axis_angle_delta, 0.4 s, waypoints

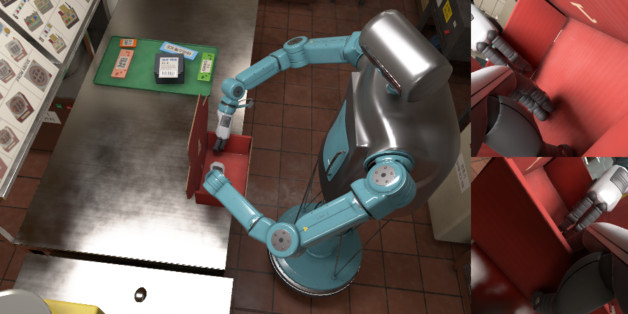R 512 -102 878, 25 3 -97, 1 100 3, 22, tips 15 32 123, 21 70 125, 4 69 125. L 512 63 868, 25 -3 -97, 2 100 -3, 44, tips 13 -21 124, 20 -81 125, 4 -79 125. Base. Camera 407 751 2115, 2 -54 -84, -99 -11 4

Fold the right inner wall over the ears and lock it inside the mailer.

right position: 0.1 -0.7 -0.4; rotation: 1.00 0.02 0.01 10.5; gripper: 0.0; thumb: 0.3 1.9 -0.5; index: -0.1 -1.8 -0.5; middle: 0.0 -1.3 -0.4
left position: -0.1 0.6 -1.3; rotation: 0.67 0.62 0.41 0.8; gripper: 4.9; thumb: 0.2 0.5 0.1; index: 0.1 0.2 0.1; middle: 0.0 0.1 0.0
base: 0.0 0.0 0.0
